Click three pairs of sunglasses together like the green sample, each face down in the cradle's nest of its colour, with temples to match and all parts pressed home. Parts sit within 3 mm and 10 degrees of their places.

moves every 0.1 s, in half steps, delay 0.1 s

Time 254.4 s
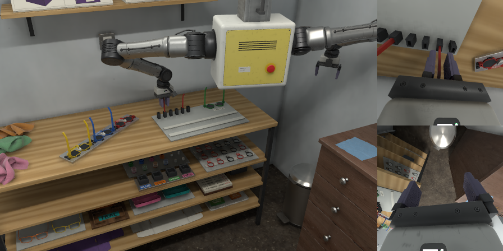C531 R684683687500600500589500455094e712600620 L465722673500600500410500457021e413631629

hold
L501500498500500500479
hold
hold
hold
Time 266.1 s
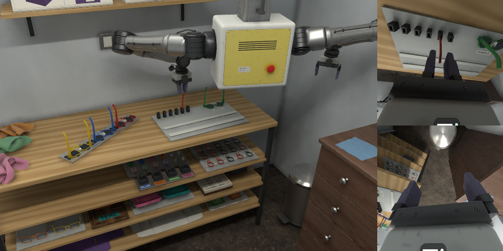C531 R684683687500600500589500455094e712600620 L489708685500600500590500544021e421628653

L500562500
L500558500
L500546500
L500526500
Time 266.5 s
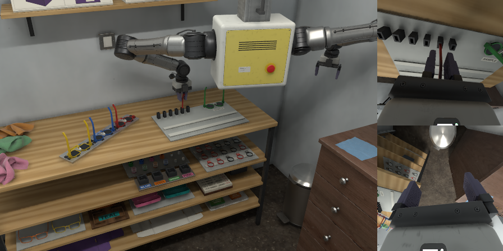C531 R684683687500600500589500455094e712600620 L489720685500600500590500543021e423635655

hold
hold
hold
L500500500500500500479
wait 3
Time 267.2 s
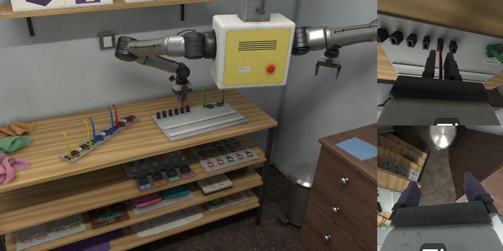C531 R684683687500600500589500455094e712600620 L489722685500600500590500543021e423637656

hold
hold
hold
hold
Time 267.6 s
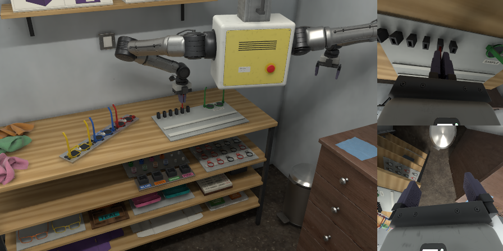C531 R684683687500600500589500455094e712600620 L489722685500600500590500543005e423637656

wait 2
L500492500
L500482500e497486501
L500468500e497478501
L498458499
L496448498500504500500
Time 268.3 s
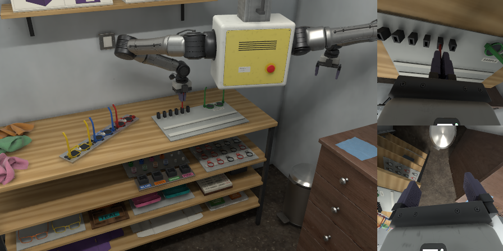C531 R684683687500600500589500455094e712600620 L489718685500600500590500543005e423634656

L491444496500508500500
L480450496500522500500
L468462493499536502500
L455478489499550502500
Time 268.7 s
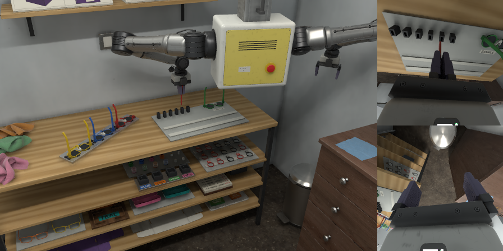C531 R684683687500600500589500455094e712600620 L487707684500600500593500536005e420628651

L445492487500560500500
L439500485500566500500e479482443
L439500485501568503500e481482444
L441500485501568503500e482486442
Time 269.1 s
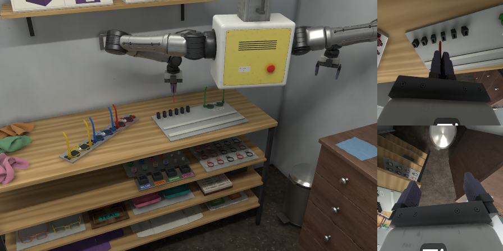C531 R684683687500600500589500455094e712600620 L476704682500600500600500495005e415624640

L439500485499568502500e484488441
L439500485499568502500e486494437
L439500485499568502500e488504432
L439502485499568502500e491506435
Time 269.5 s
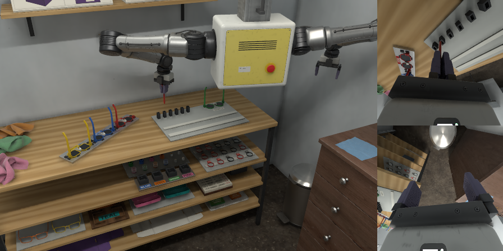C531 R684683687500600500589500455094e712600620 L464704679499600501586501448005e411621628

L440500483499568502500e493498440
L439500485499568502500
L438500486499568502500
L439500485499568502500
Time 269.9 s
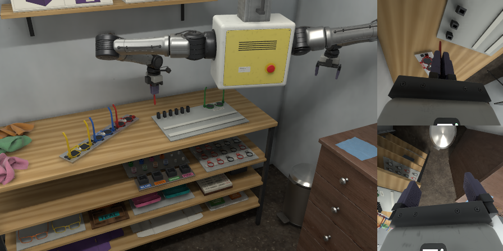C531 R684683687500600500589500455094e712600620 L451704675498600501551502414005e410622615

L441500485499568502500
L441500485499568502500
L441500485499566502500
L441500485499564502500
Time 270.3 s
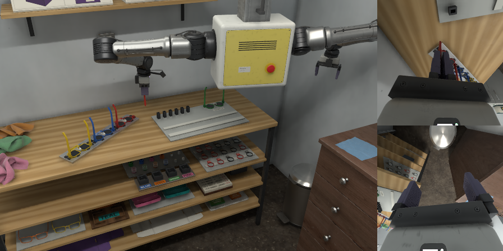C531 R684683687500600500589500455094e712600620 L438704672498600501504501400005e410622604

L445500487499560502500
L455504489499552502500
L461510490499544502500
L473516493499532502500
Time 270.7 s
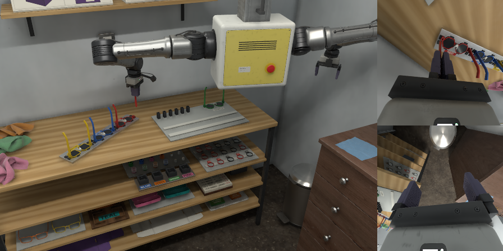C531 R684683687500600500589500455094e712600620 L427705669498600501462500407005e411621598

L483520495501522503500
L492520499
L498516499500504500500
L500508500
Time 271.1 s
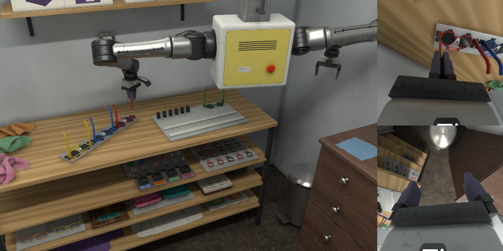C531 R684683687500600500589500455094e712600620 L422709668496600502447500415005e411621597

hold
hold
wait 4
L501510498500502500500
L503520499502504501500
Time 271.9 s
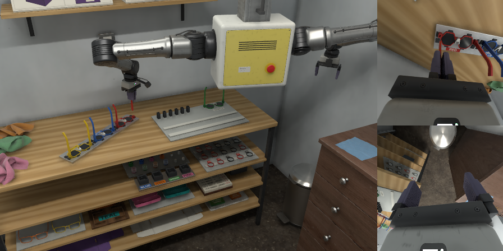C531 R684683687500600500589500455094e712600620 L422710668497600502447500415005e411621598

L503528499
L501528498
L500524500
L500516500
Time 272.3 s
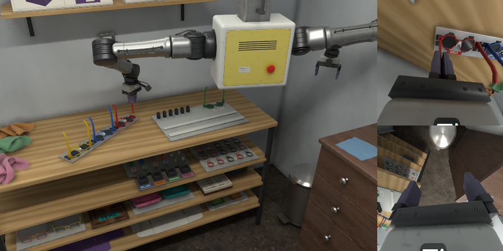C531 R684683687500600500589500455094e712600620 L423715668496600503445500416005e411622601

L500510500
L500508500
L500508500
L500510500
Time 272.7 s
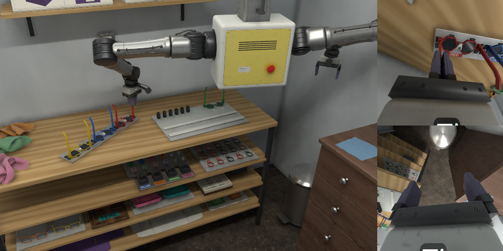C531 R684683687500600500589500455094e712600620 L423717668496600503445500416005e410622602

L500508500
L500506500
L500504500
hold
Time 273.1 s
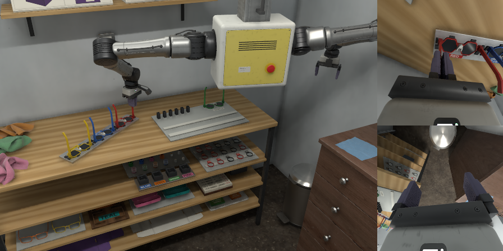C531 R684683687500600500589500455094e712600620 L423719668497600503445500416005e410623603

hold
L500508500
L500512500
L500514500
L500518500
hold
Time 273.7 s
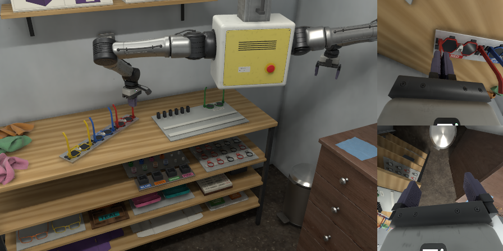C531 R683683687500600500589500455094e712600620 L423719668497600502445500416005e410623604

L501516498
L501510498
L501504498
hold
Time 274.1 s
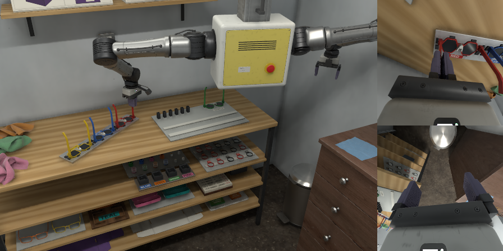C531 R683684687500600500589500455094e712600620 L423719668497600502445500416005e410623604

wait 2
L501504498500500500540
L501504498500500500540
L501504498500500500540
L501504498500500500540
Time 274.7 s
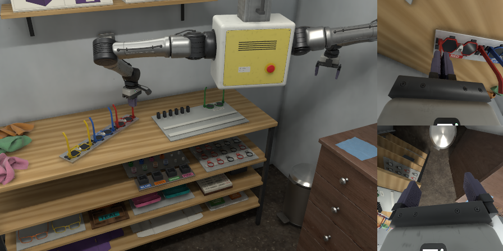C531 R684683687500600500589500455094e712600620 L423719668496600503445500416005e410623604

L500502500500500500540
L499500502500500500540
L499500502500500500540
L500500500500500500540
